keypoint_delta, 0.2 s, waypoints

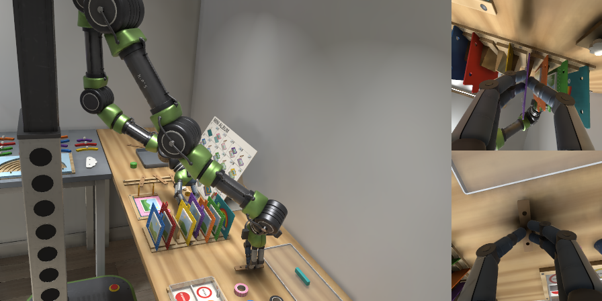R 180 800 987, 0 100 0, 31 0 -95, 2, tips 0 -9 144, 12 10 146, -12 10 146. L -48 760 1238, 21 53 -82, 90 22 38, 0, tips 0 7 145, 12 -7 146, -12 -8 146. Base. Camera 1629, 5 39 92, 99 -12 0

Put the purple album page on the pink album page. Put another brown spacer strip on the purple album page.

R489461507502500496499500504t500507497i500494497m500494497 L486475541500499499500499499t500490495i500508496m500507497 B500500500
